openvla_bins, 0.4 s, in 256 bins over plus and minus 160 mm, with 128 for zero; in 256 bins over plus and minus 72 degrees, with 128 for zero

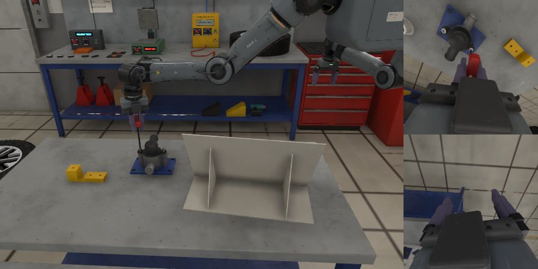R 635 -270 1580, -1 84 54, 98 -8 15, 94. L -247 -27 1166, 2 88 47, -93 19 -32, 22. Base. Camera 1554, -2 -88 -47

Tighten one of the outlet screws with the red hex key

128 128 128 128 128 128 255 128 132 130 127 79 102 0 128 128 128
